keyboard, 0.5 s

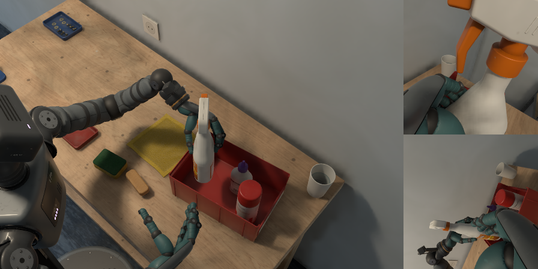R -73 864 406, -26 -14 96, 87 40 29, 96, tips 15 -12 123, 21 106 124, 4 106 125, -13 107 122, -28 104 102. L 7 994 654, 7 64 -76, -100 0 -10, 50, tips 15 -10 125, 21 -74 125, 4 -76 125, -13 -77 122, -27 -83 109. Camera 1227, 0 82 58, 100 0 0

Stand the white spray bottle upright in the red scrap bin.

L> f60 x15
